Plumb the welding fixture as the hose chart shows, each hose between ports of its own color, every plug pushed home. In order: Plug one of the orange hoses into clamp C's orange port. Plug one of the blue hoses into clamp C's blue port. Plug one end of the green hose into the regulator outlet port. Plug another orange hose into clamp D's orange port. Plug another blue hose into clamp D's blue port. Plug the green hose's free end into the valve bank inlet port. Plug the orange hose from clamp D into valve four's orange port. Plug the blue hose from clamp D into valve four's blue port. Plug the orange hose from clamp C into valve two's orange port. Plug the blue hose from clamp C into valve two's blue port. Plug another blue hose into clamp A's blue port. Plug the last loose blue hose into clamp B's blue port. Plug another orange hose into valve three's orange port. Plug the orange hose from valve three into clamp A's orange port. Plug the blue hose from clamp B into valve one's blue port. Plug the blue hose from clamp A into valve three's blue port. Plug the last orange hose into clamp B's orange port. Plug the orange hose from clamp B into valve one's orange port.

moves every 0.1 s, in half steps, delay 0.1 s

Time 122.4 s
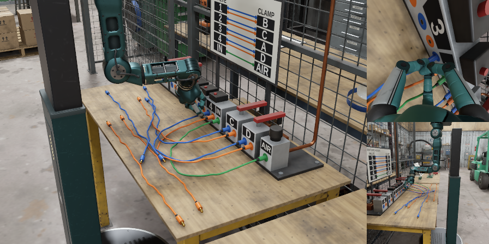C526 R517683643544585529583474451003t500495650i490494632m490506651e442621601

R496500499t500497500m498501500
Rt500479504m496502500
Rt500481503m494504501
Rt500487503m493504501
Rt500502500m498501501
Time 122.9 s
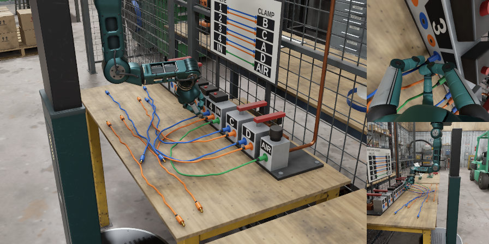C526 R516683643543585529583474451014t500480653i490494633m488507651e442621600

Rt500507500m502499501
Rt500508499
hold
hold
Rt500501500
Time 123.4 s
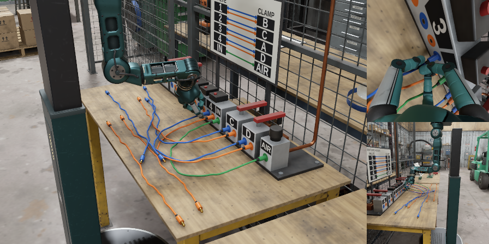C526 R516683643543585529584474452011t500485653i490494633m487507653e442621600

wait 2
R487484502500496500500
R473468507500492500500
R455460520500482500500
R442460535500472500500
R435468546500466500500
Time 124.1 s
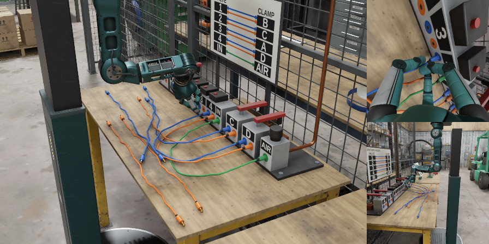C526 R510677645542585532587474457010t500486653i490494633m487507653e439621599

R435476550500462500500
R435486552502462501500
R434492554502462501500
R436496554502462501500
R436496554502460501500
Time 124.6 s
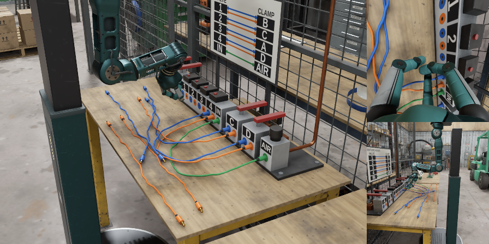C526 R492672659529585544596473488010t500486653i490494633m487507653e436621596

R436498554502460501500
R438500555500462500500
R438500555499462502500
R438502555501462502500
R438506555502462501500
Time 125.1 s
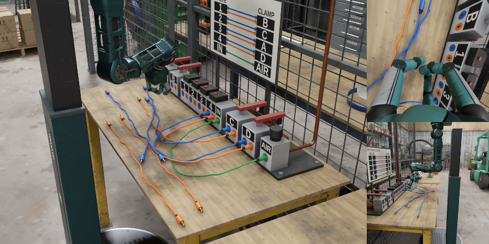C526 R475671674512585552594473523010t500486653i490494633m487507653e441621598

R440508555502462501500
R441514558502462501500
R444524557501462502500
R451536553499466502500
R463546550500470500500
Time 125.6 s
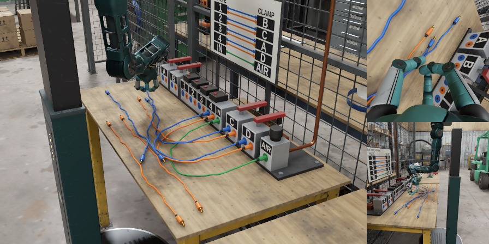C526 R458675689493584553580473554010t500486653i490494633m487507653e447621608

R474546540502478501500
R484540527502486501500
R492526514500492500500
R496514507
R499506502
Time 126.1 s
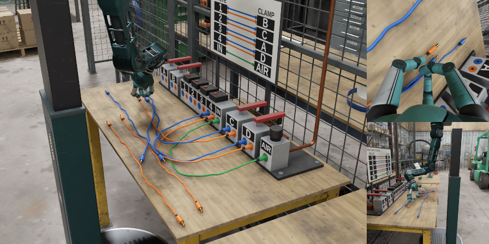C526 R451686698483584551569473567010t500486653i490494633m487507653e450619620

hold
hold
hold
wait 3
R496508513
R493518525500498500500
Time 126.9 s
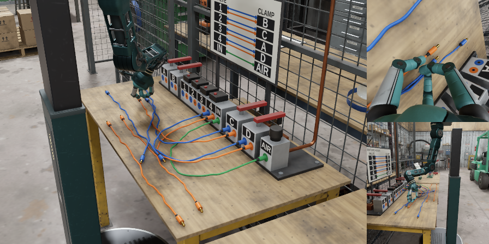C526 R451686699483584551569473567010t500486653i490494633m487507653e450619620

R492530527
R494538521501498502500
R497532512
R499520504500500500500
hold
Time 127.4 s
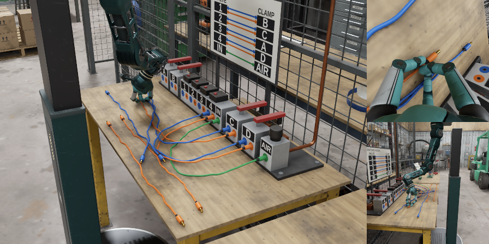C526 R449694704481584552568473568010t500487652i490494633m488507652e452616628

R501508498
Rt500496501
Rt500495502m499501501
Rt500507500m509495498
Rt500522489m519489487
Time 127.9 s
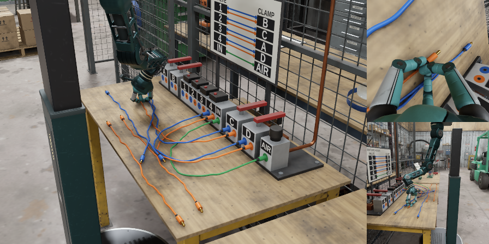C526 R449694704481584552568473568008t500487651i490494633m489507652e453616629

Rt500521489m517490487
Rt500518490m516490488
Rt500516491m515491489
hold
hold
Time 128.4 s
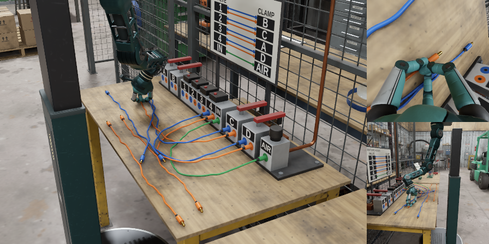C526 R449695704481584552568473568004t500492651i490494633m490506651e453616629

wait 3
R506486495500504500500
R511468491500510500500
R520450481500520500500
R527442470500528500500
R533440464500532500500
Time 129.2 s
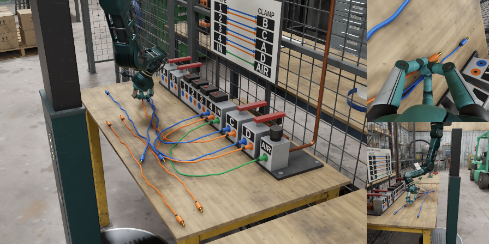C526 R452688702486584553573473563005t500492651i490494633m490506651e451618623

R536446463500534500500
R537454465500536500500
R539464467500536500500
R537474465500536500500
R537482465500536500500
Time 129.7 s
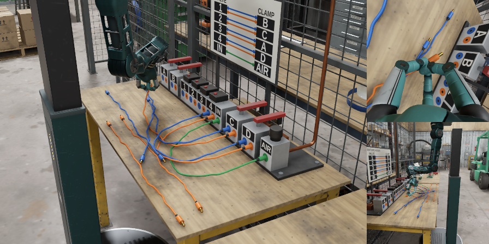C526 R462675693503584554589473537004t500492651i490494633m490506651e447621609

R537488465500536500500
R537492465500536500500
R537496465501536498500
R539500467501536498500
R539502467500534500500
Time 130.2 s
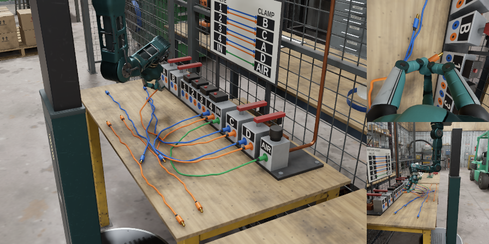C526 R472672683520584550596473505004t500492651i490494633m490506651e442621599

R539502466500534500500
R539504466501536498500
R537510465501536498500
R539516467500536500500
R540520470498536499500
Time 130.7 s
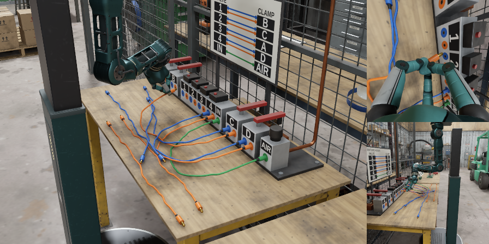C526 R483673674536584541593473474004t500492651i490494633m490506651e438621594

R539528472498532499500
R534532475500528500500
R530532482500522500500
R526530489501516498500
R520520495501510498500
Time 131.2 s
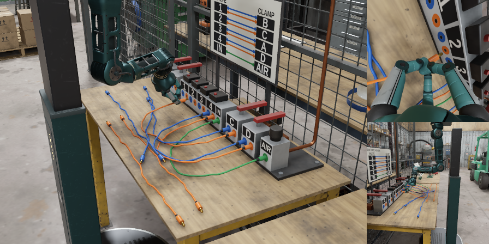C526 R493681667545584529582473449004t500492651i490494633m490506651e436621593

R511510499
R506504502
hold
hold
hold
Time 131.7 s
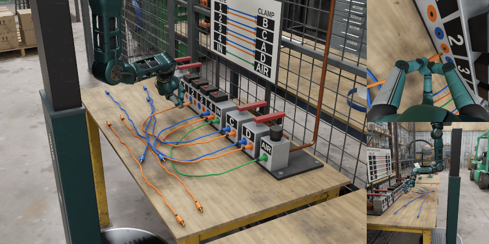C526 R497684666547584527579473445005t500492651i490494633m490506651e437621595

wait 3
R507500504496492507500
R515500506492486512500
R516500509495490509500
R514502508
R513500506
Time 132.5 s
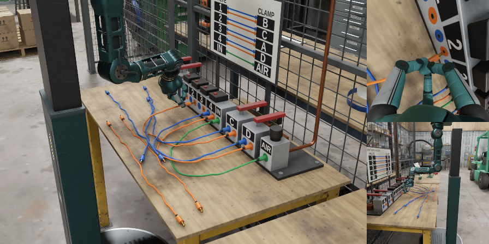C526 R499684668541587528584476452005t500492651i490494633m490506651e441621599

R513498504
R515498506
R518498509
R524496511
R531494515501500498500
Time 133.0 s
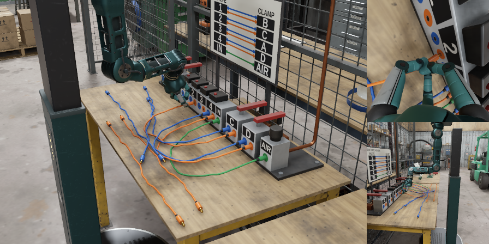C526 R501684669540588527584476452005t500492651i490494633m490506651e444621602

R531494515
R534492518
R534492518
hold
R516496509
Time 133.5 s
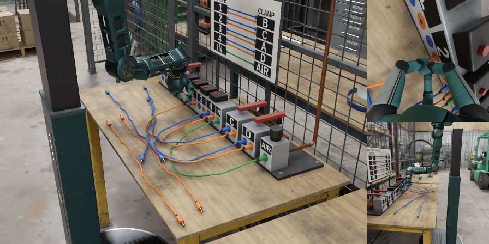C526 R504683670539588527585477452004t500492651i490494633m489506651e448621605

R507496504
R498498499
R493500496
R491500495
hold
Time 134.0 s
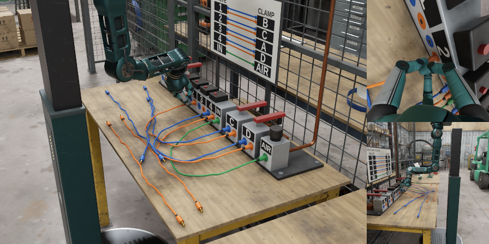C526 R504683670540587527584476452004t500493651i490494633m490506651e446621603

hold
hold
Rt500488501m492505499
R496502499t500484500m491505499
Rt500486499m491505499
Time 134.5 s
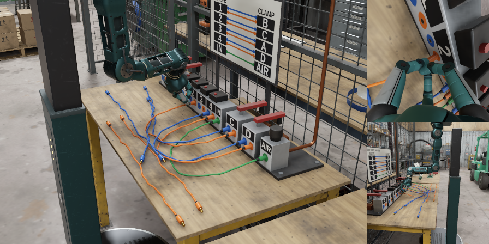C526 R504683670541587528584476452003t500493650i489494633m491505650e445621602

Rt500494501m495503502
Rt500503502m502499503
Rt500506502m505497503
Rt500506501
hold
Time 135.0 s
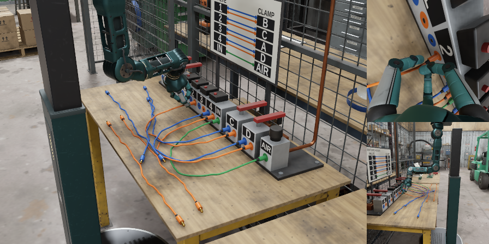C526 R503683670541587527584476452014t500483652i490494633m485509652e445621602

Rt500501500
hold
hold
R489486501500494500500
R477472502500488500500
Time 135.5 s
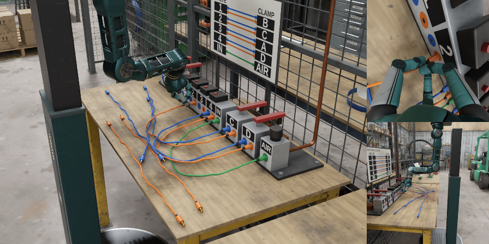C526 R503683670540587528584476452010t500486652i490494633m488507652e445621602

R467468507500478500500
R461470512501470498500
R459474519501466498500
R460480524500464500500
R463486527502462501500
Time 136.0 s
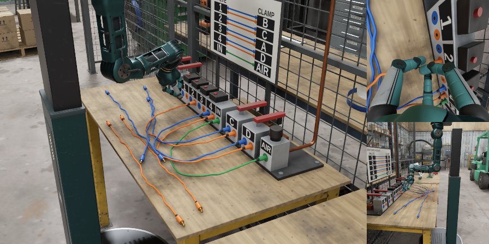C526 R493675673534587537593475474010t500486652i490494633m488507652e443621601

R463490527502462501500
R461494526502462501500
R463494527502462499500
R463496527501462498500
R463500527500462500500
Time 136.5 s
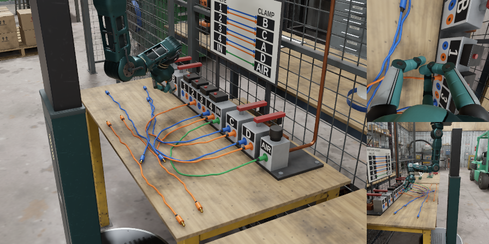C526 R482673681519586548596474508010t500486652i490494633m488507652e446621603

R463502527502462501500
R463502527502462501500
R465504527502462501500
R465510527502462501500
R466520525502462501500
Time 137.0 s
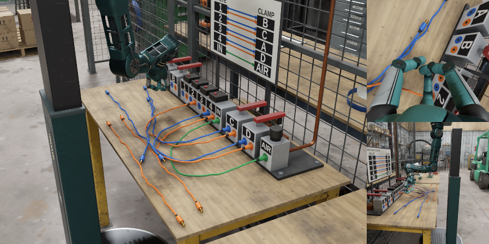C526 R472673688501585553587474541010t500486652i490494633m488507652e449621609

R468528524500462500500
R470534523500466500500
R473538521502470501500
R478536517502476501500
R484530512500482500500
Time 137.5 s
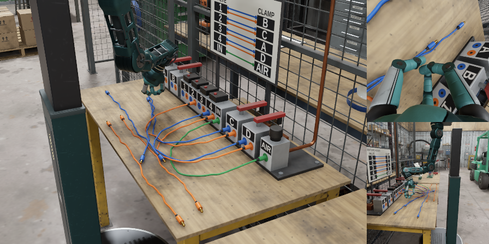C526 R463682694484584552570473566010t500486652i490494633m488507652e453619618

R491522508500488500500
R496514505
R499506504
hold
hold
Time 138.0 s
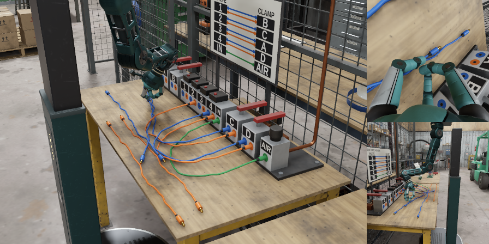C526 R461686696480584550565473571010t500486652i490494633m488507652e454618622

hold
hold
hold
Rt500494500m495503500
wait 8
R496500513500504500500
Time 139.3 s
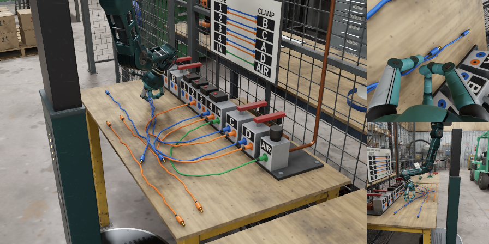C526 R461686696480584550565473571018t500480652i490494633m483510652e454618622

R492500527500506500500
R489504536500510500500
R490508543502512501500
R491520539502510501500
R494526529500508500500
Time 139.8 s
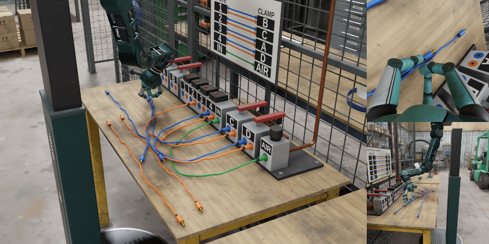C526 R459688703484584552570473566018t500480652i490494633m483510652e455617627

R496524515
R496516505
R488508499
R481500494
R475500493
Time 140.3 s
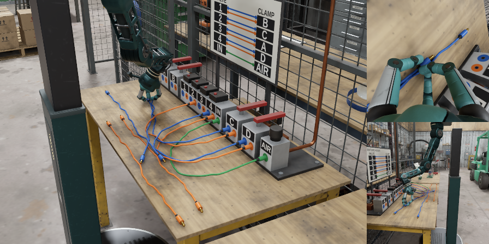C526 R457693708486584552572473564018t500480652i490494633m483510652e455615632

R473500492
R485502496
R499504498
R506504495
R507504490
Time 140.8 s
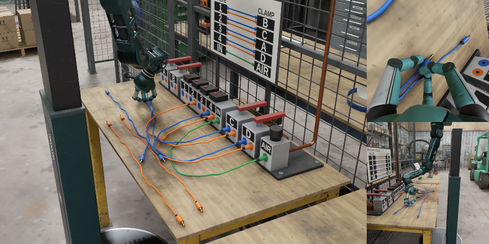C526 R453693706486584552572473564018t500480652i490494633m483510652e453616629

R506502485
R505500483
R505500483t500500501
R504502487
R502508492
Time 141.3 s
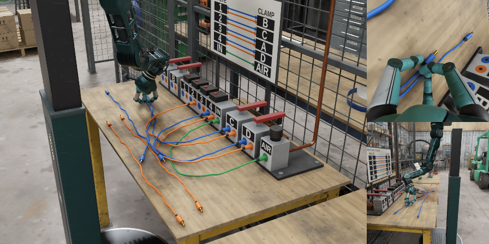C526 R454693702486584552572473564018t500480652i490494633m483510652e453617626

R501514496
R502514499t500498500
Rt500496500m500500501
Rt500494501m499501502
Rt500492502m497502503
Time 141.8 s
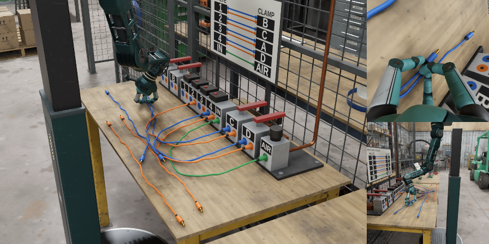C526 R455694702485584553572472563015t500483651i490494633m484509651e453617625

Rt500492504m495503504
Rt500502504m508495501
Rt500517498m519489488
Rt500516497
R501510502500500500500
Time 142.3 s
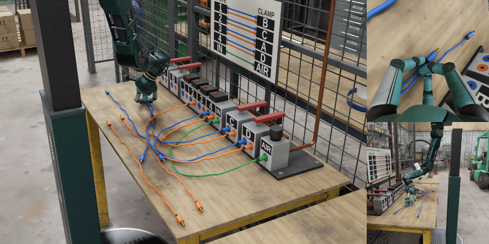C526 R455694701485584553572473563006t500488652i490494633m491505652e453617625

Rt500507498
Rm513493490
Rt500506498
Rm513493491
Rm513494491
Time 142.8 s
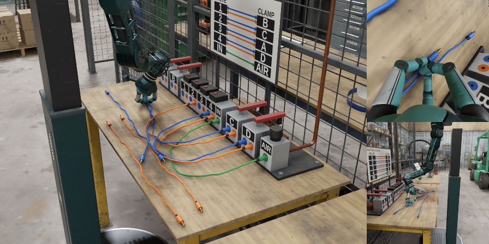C526 R454694701485584553572473564004t500490652i490494633m491505650e453617625

Rt500505498m513494491
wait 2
R504490499498506499500
R510472495498512499500
R515456490500520500500t500507497
R520452481502528501500t500510497
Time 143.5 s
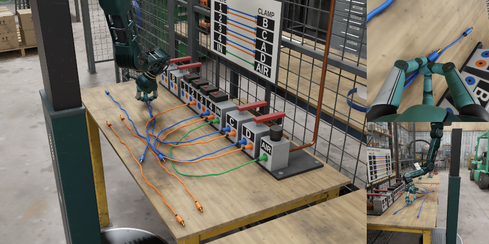C526 R456690700488584553576473559004t500489652i490494633m493504649e452618623

R526452474502534499500t500511497
R529454473500536500500t500513496
R528460475500538500500t500513496
R530466477500538500500t500513495
R530472475500538500500
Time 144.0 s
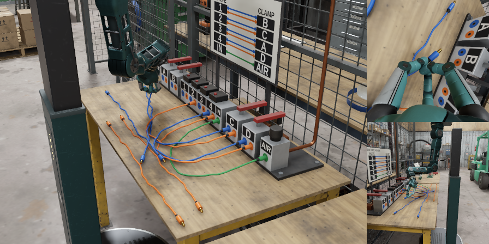C526 R464678694506584554591473531002t500492654i490494633m493504649e448621610

R533476474500536500500
R533482474500536500500
R533490472501538498500
R533496472501538498500
R533498474500536500500
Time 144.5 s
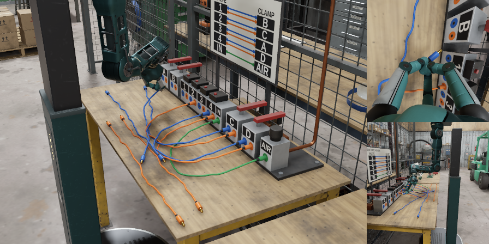C526 R473673686525584549596473498002t500492654i490494634m493504649e444621602

R534502475500536500500
R535508473500538500500
R535514473501538498500
R536520475501536498500
R534526477500532500500
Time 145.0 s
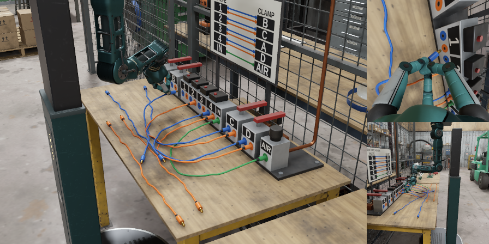C526 R483675679540584537590473465001t500493654i490494634m493504649e440621596

R533528480500530500500
R529528486500524500500
R525526493501518498500t500512495m512493492
R519518499501510498500t500513495m513492490
R512510501t500514495m514492489
